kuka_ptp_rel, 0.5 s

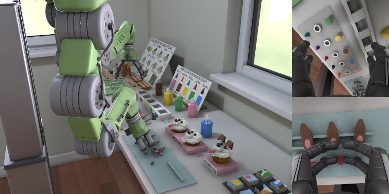R joints -58 -31 44 82 130 102 -61, 325 49 6, 36 -2 -93, -4 -100 0, 6, tips 18 -11 131, 18 11 131, -18 13 131, -18 -13 131. L joints 46 2 68 39 127 140 -129, 415 539 167, 0 0 -100, 86 -50 0, 126, tips 18 74 147, 18 -74 147, -18 -74 147, -18 74 147. Torso joints 787. Base. Camera -33 -890 639, 33 87 -37, 93 -36 -2

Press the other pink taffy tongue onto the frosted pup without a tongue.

R: GRIP(0.1)
R: SET_thumb({thumb_x 0.0, thumb_y 4.2, thumb_z -1.6})
R: SET_index({index_x 0.0, index_y -6.7, index_z -2.6})
R: SET_middle({middle_x 0.0, middle_y -2.6, middle_z -2.4})
R: SET_ring({ring_x 0.0, ring_y 2.4, ring_z -2.5})
